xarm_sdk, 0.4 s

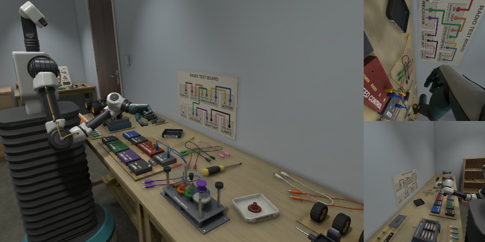R 409 -455 150, 6 -83 -55, 99 1 10, 8, tips 17 30 107, 17 64 108, 6 43 74, -10 40 66, -22 39 59. Base. Camera -102 -1487 533, 53 79 -31, 82 -57 -3
arm.set_servo_cartesian([409.2, -454.5, 149.5, 169.6, 55.7, 81.9])
arm.set_gripper_position(72)
arm.move_thumb(17.2, 30.5, 106.6)
arm.move_index(17.5, 64.1, 108.3)
arm.move_middle(6.5, 43.2, 74.2)
arm.move_ring(-10.0, 40.1, 66.1)
arm.move_little(-21.8, 39.1, 59.5)
base.move(0.0, 0.0, 0.0)

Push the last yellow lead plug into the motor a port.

arm.set_servo_cartesian([472.7, -454.3, 197.1, 163.2, 33.5, 68.8])
arm.move_thumb(17.1, 30.4, 106.6)
arm.move_index(17.2, 64.3, 108.5)
arm.move_middle(6.5, 43.4, 74.1)
arm.move_little(-21.5, 39.1, 59.6)
